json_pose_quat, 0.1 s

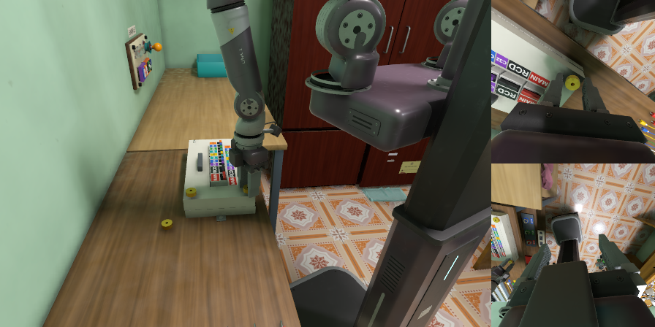R 387 -144 371, 0 0 -100, 0 -100 0, 94. L 146 343 75, -1 -1 -100, -100 -6 1, 38. Base. Camera -372 630 502, 75 -40 -52, -46 -89 2
{"right": {"position": [0.387, -0.144, 0.371], "rotation": [0.000, 1.000, 0.000, -0.001], "gripper": 0.094}, "left": {"position": [0.146, 0.343, 0.075], "rotation": [0.008, 0.727, -0.687, 0.000], "gripper": 0.038}, "base": [0.000, 0.000, 0.000]}

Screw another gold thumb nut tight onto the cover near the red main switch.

{"right": {"position": [0.387, -0.144, 0.370], "rotation": [0.000, 1.000, 0.000, 0.000]}, "left": {"position": [0.147, 0.344, 0.074], "rotation": [0.005, 0.865, -0.502, -0.002]}}
